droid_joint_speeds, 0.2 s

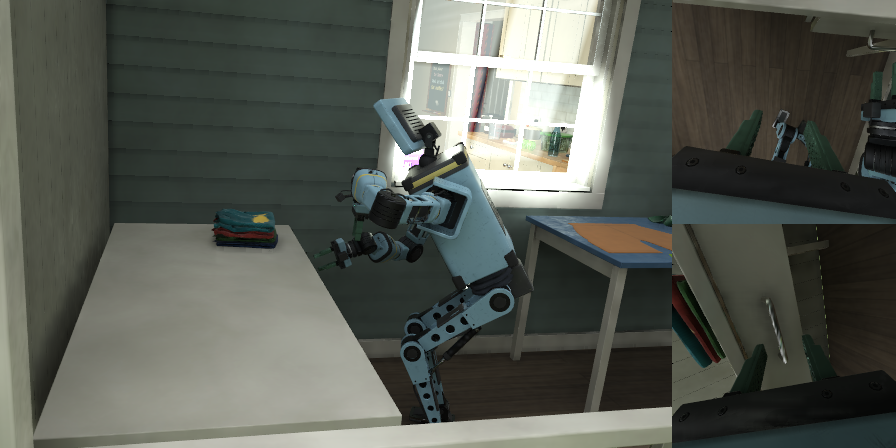R joints 50 5 -55 105 -24 -54 133, 526 77 724, 84 38 -38, -35 -15 -92, 47. L joints 137 67 -87 140 101 -97 -91, 358 271 910, 6 4 -100, 28 -96 -2, 55. Torso joints 309. Base. Camera 61 2409 1514, 17 -95 -26, -98 -19 8

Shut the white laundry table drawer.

[-0.24, 0.25, -0.04, 0.52, -0.04, -0.18, -0.04, 0.48, -0.01, 0.01, 0.00, 0.01, 0.00, 0.01, -0.01, 0.42, 0.001, 0.000, 0.000, 0.00]
